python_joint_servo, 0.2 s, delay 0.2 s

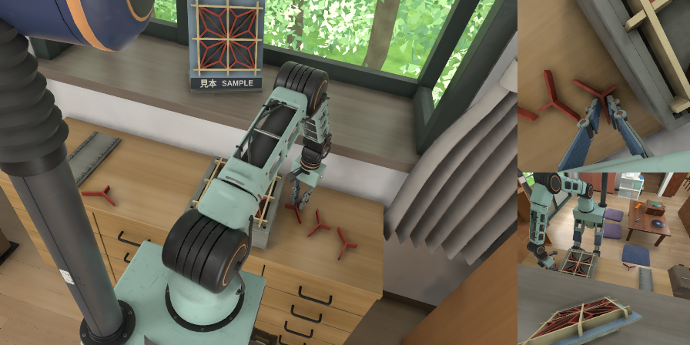R joints 12 62 -3 83 5 35 1, 573 -138 30, -1 0 -100, 31 95 -1, 18. Torso joints 285. Base. Camera -272 -111 934, 71 11 -69, 26 -96 12
arm.servo_j([0.206, 1.086, -0.059, 1.452, 0.082, 0.611, 0.017])
arm.gripper.move(0.018)
torso.move(0.285)
base.move(0.000, 0.000, 0.000)

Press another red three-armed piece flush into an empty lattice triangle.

arm.gripper.move(0.000)
